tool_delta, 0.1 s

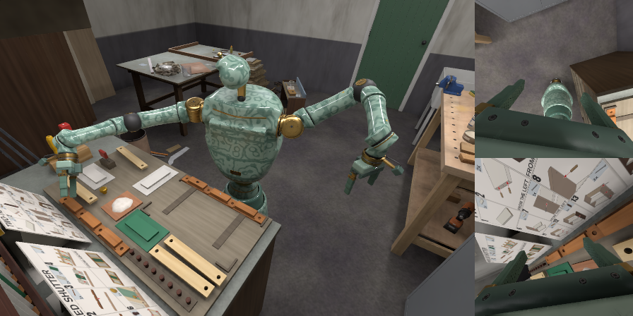R -632 662 630, 14 70 -70, -36 69 63, 110. L 465 609 636, 0 100 0, -91 0 -42, 110. Base. Camera 827, 1 61 80, 100 -1 0

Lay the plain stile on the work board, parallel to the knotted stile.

R465496532466489466500 L500500500500500500500 B500500500
